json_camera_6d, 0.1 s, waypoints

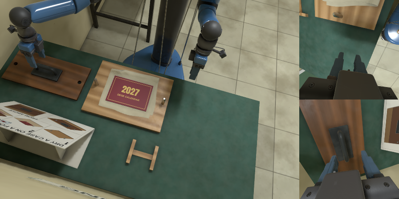R -520 -184 985, -14 57 81, -25 77 -59, 61. L 200 -115 979, -17 67 72, 22 -69 69, 29. Base. Camera 1006, 8 -39 -92
{"right": {"position": [-0.520, -0.184, 0.985], "rotation": [0.958, 0.284, -0.032, -0.248, 0.771, -0.587], "gripper": 0.061}, "left": {"position": [0.200, -0.115, 0.979], "rotation": [-0.962, -0.272, 0.031, 0.216, -0.686, 0.695], "gripper": 0.029}, "base": [0.000, 0.000, 0.000]}

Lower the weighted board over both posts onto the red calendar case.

{"right": {"position": [-0.520, -0.178, 0.997], "rotation": [0.958, 0.284, -0.034, -0.248, 0.769, -0.589], "gripper": 0.061}, "left": {"position": [0.200, -0.115, 0.979], "rotation": [-0.962, -0.272, 0.031, 0.216, -0.686, 0.695], "gripper": 0.029}, "base": [0.000, 0.000, -0.001]}
